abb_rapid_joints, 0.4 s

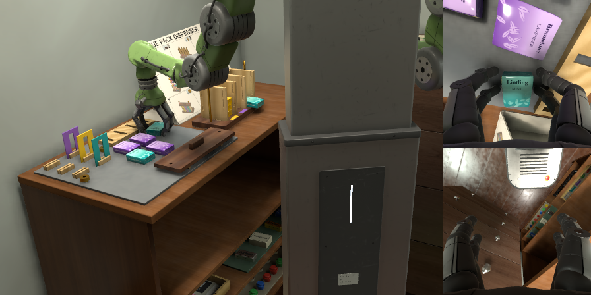R joints -17 -56 54 114 120 147 48, 261 -142 150, 0 0 -100, 0 100 0, 126, tips 18 -74 147, 18 74 147, -18 74 147, -18 -74 147. L joints 38 20 5 71 145 115 -7, 461 482 26, 5 -2 -100, 35 94 0, 59, tips 18 38 147, 18 -38 147, -18 -38 147, -18 38 147. Torso joints 765. Base. Camera -1165 266 672, 91 0 -41, -3 -100 -7
T_ROB_R: MoveAbsJ [-16.9,-56.1,54.4,114.0,120.5,147.1,47.6], vmax, fine, tool0;
T_ROB_R: g_MoveTo 126.1;
T_ROB_R: Set_thumb [18.4,-73.8,146.7];
T_ROB_R: Set_index [18.4,73.7,146.7];
T_ROB_R: Set_middle [-18.4,73.7,146.7];
T_ROB_R: Set_ring [-18.4,-73.7,146.7];
T_ROB_L: MoveAbsJ [38.2,19.6,5.2,70.6,144.9,114.7,-6.7], vmax, fine, tool0;
T_ROB_L: g_MoveTo 59.3;
T_ROB_L: Set_thumb [18.4,37.7,146.7];
T_ROB_L: Set_index [18.4,-37.5,146.9];
T_ROB_L: Set_middle [-18.4,-37.6,146.8];
T_ROB_L: Set_ring [-18.4,38.1,147.1];
Set_torso [765.2];
Set_base [0.0,0.0,0.0];

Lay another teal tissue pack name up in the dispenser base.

T_ROB_L: MoveAbsJ [38.3,19.5,5.2,70.7,144.9,114.6,-6.7], vmax, fine, tool0;
T_ROB_L: g_MoveTo 52.7;
T_ROB_L: Set_thumb [18.4,31.7,146.7];
T_ROB_L: Set_index [18.4,-32.5,146.9];
T_ROB_L: Set_middle [-18.4,-31.6,146.8];
T_ROB_L: Set_ring [-18.4,32.1,147.1];
